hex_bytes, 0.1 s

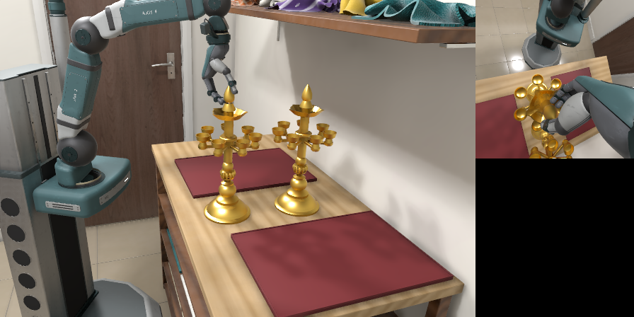R -22 252 1050, 53 76 -37, -59 64 49, 39, tips 15 20 125, 21 74 125, 4 74 125. Base. Camera 619, 1 39 92, 100 -3 0

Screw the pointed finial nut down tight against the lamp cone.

8077FB7FE7D578F745BE77FF84D8008007B98008007B2800800800800
